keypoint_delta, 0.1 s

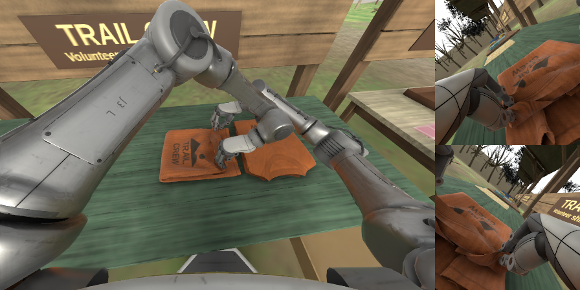R -5 465 526, -42 91 -6, -90 -42 -13, 0, tips 17 42 134, 26 56 136, 8 55 137, -11 52 131. L 23 464 334, -25 97 -4, 96 26 13, 0, tips 17 -42 134, 26 -56 136, 2 -54 136, -11 -50 131. Base. Head 0 48. Camera 1320, 0 75 67, 100 0 0

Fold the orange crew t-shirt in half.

R496498500507502501507503501t501517491i497493496m498501497r500513502 L497499500505501501505501500t501483492i497505496m504499498r500486502 B500500500 E499500
